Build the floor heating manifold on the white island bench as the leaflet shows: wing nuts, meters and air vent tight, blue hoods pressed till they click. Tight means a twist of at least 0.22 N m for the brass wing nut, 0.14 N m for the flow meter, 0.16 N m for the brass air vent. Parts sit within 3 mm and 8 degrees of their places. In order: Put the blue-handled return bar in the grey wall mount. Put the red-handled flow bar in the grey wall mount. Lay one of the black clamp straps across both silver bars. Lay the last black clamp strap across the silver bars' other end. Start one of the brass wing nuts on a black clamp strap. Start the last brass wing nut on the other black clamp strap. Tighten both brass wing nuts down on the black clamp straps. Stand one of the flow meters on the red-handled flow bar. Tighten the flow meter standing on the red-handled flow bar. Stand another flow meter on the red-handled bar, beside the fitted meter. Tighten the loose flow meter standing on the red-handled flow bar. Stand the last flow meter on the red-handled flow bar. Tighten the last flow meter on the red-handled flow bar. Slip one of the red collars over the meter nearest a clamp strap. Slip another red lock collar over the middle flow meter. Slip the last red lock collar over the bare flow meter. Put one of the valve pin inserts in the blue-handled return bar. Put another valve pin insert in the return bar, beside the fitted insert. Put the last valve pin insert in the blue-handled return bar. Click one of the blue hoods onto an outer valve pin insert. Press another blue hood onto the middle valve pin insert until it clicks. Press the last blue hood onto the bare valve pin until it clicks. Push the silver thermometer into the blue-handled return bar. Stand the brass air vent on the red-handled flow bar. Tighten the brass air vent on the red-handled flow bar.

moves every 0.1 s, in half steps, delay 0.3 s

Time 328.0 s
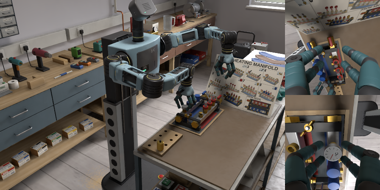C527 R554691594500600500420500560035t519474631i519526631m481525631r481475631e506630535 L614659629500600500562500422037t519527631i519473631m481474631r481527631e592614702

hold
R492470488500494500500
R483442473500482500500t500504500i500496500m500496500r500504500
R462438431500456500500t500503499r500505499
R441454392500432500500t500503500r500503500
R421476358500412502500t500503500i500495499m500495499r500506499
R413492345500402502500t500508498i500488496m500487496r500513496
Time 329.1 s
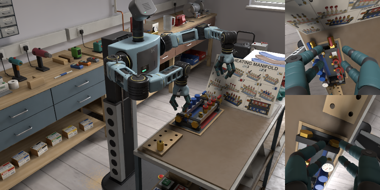C527 R541682571501600500401500514019t519482630i519517629m481516629r481484629e480625519 L614659629500600500562500422037t519527631i519473631m481474631r481527631e592614702

R411522343498400500500i500502501
R415522347498402500500
R426520368498416500500
R441518394498432502500
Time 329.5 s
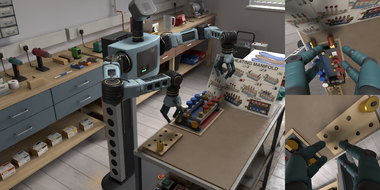C527 R528684546501600501409501459027t519478631i519521631m481521631r481480631e454626515 L614659629500600500562500422037t519527631i519473631m481474631r481527631e592614702

R460512433498456502500
hold
hold
hold
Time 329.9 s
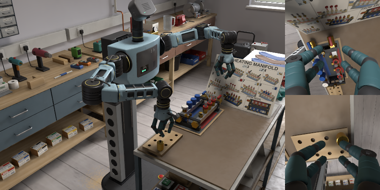C527 R517687525500600501435501424027t519478631i519522631m481521631r481479631e440626518 L614659629500600500562500422037t519527631i519473631m481474631r481527631e592614702

hold
hold
hold
hold
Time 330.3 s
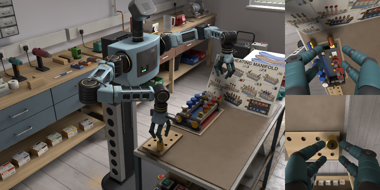C527 R515688523500600500440500420027t519478631i519522631m481521631r481479631e439626518 L614659629500600500562500422037t519527631i519473631m481474631r481527631e592614702

R500498502
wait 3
R498522502500500498500
R500544502
R498558502
R498556502t500505500i500495500m500495500r500504500
R498540502m500491500
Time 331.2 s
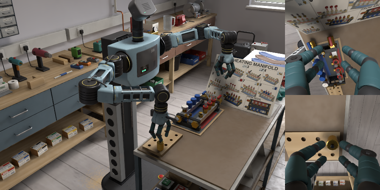C527 R515690523500600500440500420027t519478631i519522631m481521631r481479631e439627518 L614659629500600500562500422037t519527631i519473631m481474631r481527631e592614702

Rt500505500i500495500m500496500
R498510502t500505500i500495500m500496500r500504500
Rt500505500i500495500m500501500r500504500
hold
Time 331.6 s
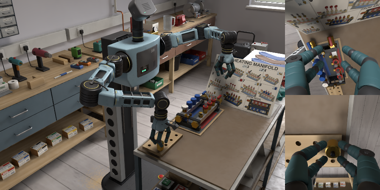C527 R515698523500600500440500420019t519483631i519518631m481516631r481482631e440629518 L614659629500600500562500422037t519527631i519473631m481474631r481527631e592614702

Rt500501500i500499500m500499500r500499500
Rt500507497i500487495m500487496r500511496
Rt500514493i500476488m500477489r500521490
Rt500515492i500476487m500477489r500522489
Rt499511495i500482491m500483492r500517492
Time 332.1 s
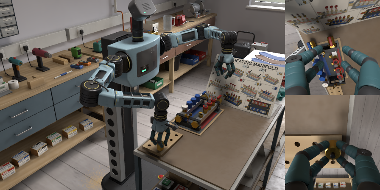C527 R515698523500600500440500420012t519487631i519515632m481516631r481485631e440629518 L614659629500600500562500422037t519527631i519473631m481474631r481527631e592614702

Ri500485493r500516493
Rt499507497
R500478502
R500444502
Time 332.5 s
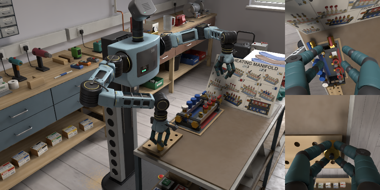C527 R515699523500600500440500420003t520491629i519510630m481512630r481487630e440629518 L614659629500600500562500422037t519527631i519473631m481474631r481527631e592614702

R519422519500476500500e518478493
R548418551498438500500t499508497i500484492m500483492r500518492
R579432582498400500500t499510495i500482490m500481490r500520490
R601448603498374502500t499512495i500479489m500479489r500522489
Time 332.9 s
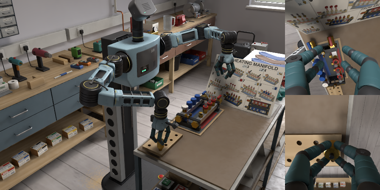C527 R516692523501600500442500419003t520491629i519510630m481512630r481487630e440627518 L614659629500600500562500422037t519527631i519473631m481474631r481527631e592614702

R612464613498360502500t499512494i500479488m500478488r500523488
R616472616500354500500e654488507 Le500500500
R614480618500354500500e655486521
R614482618500354500500
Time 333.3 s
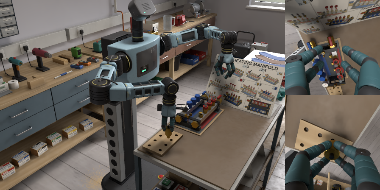C527 R530683537500600499499499400002t520492629i519510629m481512630r481487630e457625515 L614659629501600500562500422037t519527631i519473631m481474631r481527631e592614702

R614484618500354500500
R616486618500352500500
R614490616500356500500
R610492613500360500500
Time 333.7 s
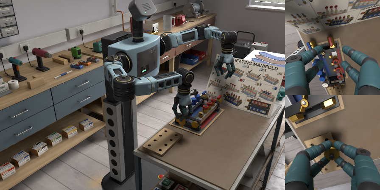C527 R549680555499600499571499430001t520492628i519510629m481511630r481487630e482623519 L614659629501600500562500422037t519527631i519473631m481474631r481527631e592615702

R595492599500378500500
R577494580500400500500
R552496554500432498500
R527498529500462498500
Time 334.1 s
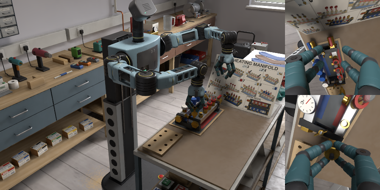C527 R567679573499600498600501499001t520492628i519510629m481511630r481487630e503623532 L614659629500600500562500422037t519527631i519473631m481474631r481527631e592615702

hold
hold
R498498500502498498500
hold
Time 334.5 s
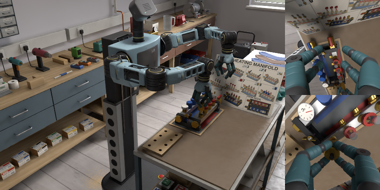C527 R574679580499600498596501529001t520492628i519510629m481511630r481487630e510623539 L614659630500600500562500422037t519527631i519473631m481474631r481527631e592615702

hold
hold
hold
hold
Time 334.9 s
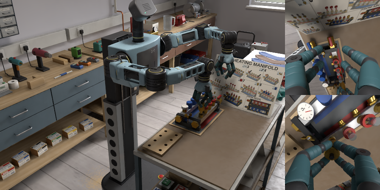C527 R574679580500600498595500530001t520492628i519510629m481511630r481487630e510623539 L614659630500600500562500422037t519527631i519473631m481474631r481527631e592615702

R496498498
R494498496
hold
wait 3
R498504500498500500500
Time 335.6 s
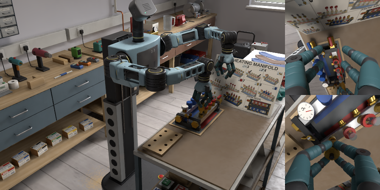C527 R573679580500600498595500530001t520492628i519510629m481511630r481487630e509623538 L614659629500600500562500422037t519527631i519473631m481474631r481527631e592615702

R498512500
R498518500
R498518500498500500500
hold
hold
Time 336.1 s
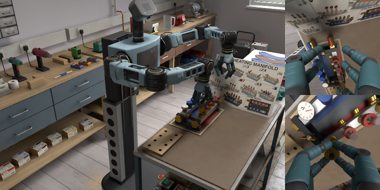C527 R574680580500600498596501530001t520492628i519510629m481511630r481487630e509624538 L614659630500600500562500422037t519527631i519473631m481474631r481527631e592615702

R496500500
hold
hold
R496502500t499509496i500482491m500481491r500520490
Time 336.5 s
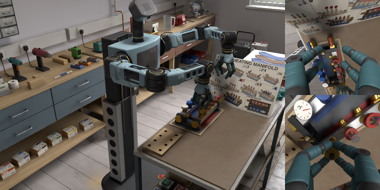C527 R574682580500600497595501530001t520492628i519510629m481511630r481487630e510624539 L614659629500600500562500422037t519527631i519473631m481474631r481527631e592615702

R496506500500508500500t499507497i500484492m500483492r500518491
R498506500500548500500i500485493m500484493r500517492
R498504500500596500500t499506497i500486493m500485493r500516492
R496500498500634498500t499506498i500486494m500486494r500515494
R496500496500650498500t499505498i500487494
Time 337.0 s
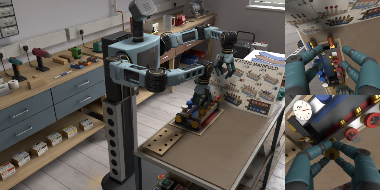C527 R574683580500600497597501524002t520492629i519510630m481512630r481487630e510625539 L614659630500600500562500422037t519527631i519473631m481474631r481527631e592615702

R496500496500656498500r500514494
R496500496500658500500m500487494
R496500498500660500500i500488494
R494500498500660500500
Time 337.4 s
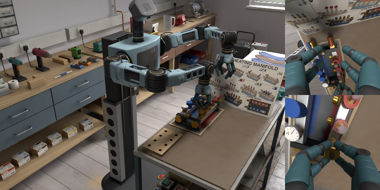C527 R574683580498600498587501451003t520492629i519510630m481512630r481487630e510625539 L614659630500600500562500422037t519527631i519473631m481474631r481527631e592615702

R494500498500660498500
R494500498500658498500e496496494
R494500498500658498500
R494500500500658500500
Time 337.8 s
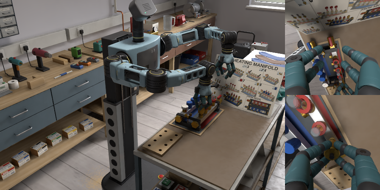C527 R574683579497600500518501402003t520492629i519510630m481512630r481486630e510626539 L614659629500600500562500422037t519527631i519473631m481474631r481527631e592615702

R494500500500658500500
R494500500500660500500
R494500500500660500500
R494500500500660500500
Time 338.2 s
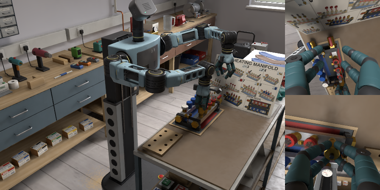C527 R573683579499600502437501422003t520491629i519510630m481512630r481486630e509625538 L614659629500600500562500422037t519527631i519473631m481474631r481527631e592614702

R496500502500658500500
R496500502500658500500
R496500502500658500500
R496500502500660500500
